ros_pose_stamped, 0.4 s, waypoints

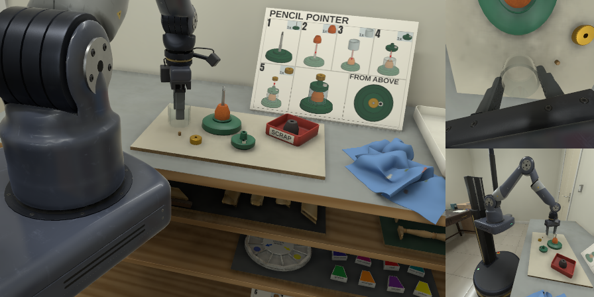R 518 189 48, -1 0 -100, -71 -71 1, 56. Base. Camera -215 -417 451, 74 47 -47, 56 -83 5
pose: {position: {x: 0.5184, y: 0.1895, z: 0.0477}, orientation: {x: 0.924, y: -0.382, z: -0.003, w: 0.003}}
gripper: {position: 0.0564}
base: {forward: 0.0000, left: 0.0000, turn_left: 0.000}

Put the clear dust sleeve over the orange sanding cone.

pose: {position: {x: 0.5253, y: 0.1792, z: 0.1703}, orientation: {x: 0.924, y: -0.382, z: -0.004, w: 0.003}}
gripper: {position: 0.0524}
base: {forward: 0.0001, left: 0.0000, turn_left: 0.000}
